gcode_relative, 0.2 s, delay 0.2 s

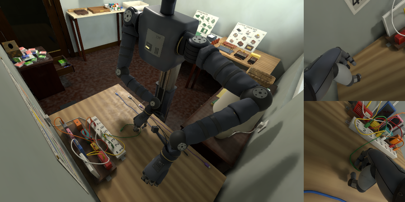R 306 139 5, 0 0 -100, 99 -16 -1, 10, tips 17 29 106, 18 65 107, 7 43 74, -10 40 66, -21 39 59. L 521 413 200, -1 0 -100, -100 2 1, 15, tips 15 -25 124, 15 -69 126, 6 -43 74, -10 -40 66, -21 -39 59. Base. Camera 708 497 856, -56 -42 -72, -69 71 12

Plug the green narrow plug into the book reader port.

T1 G91 G1 X2.9 Y-6.4 Z21.7 A0.1 B0.0 C1.0 S9.7
